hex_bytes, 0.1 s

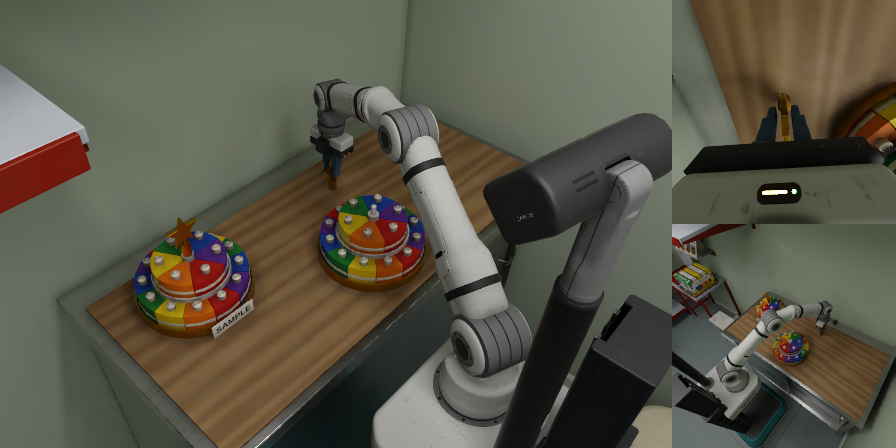R -10 970 1260, 1 100 -1, 73 -1 -68, 20. Base. Camera 1941, 0 68 73, 100 0 0

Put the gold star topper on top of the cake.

804804805800800800D80800800800
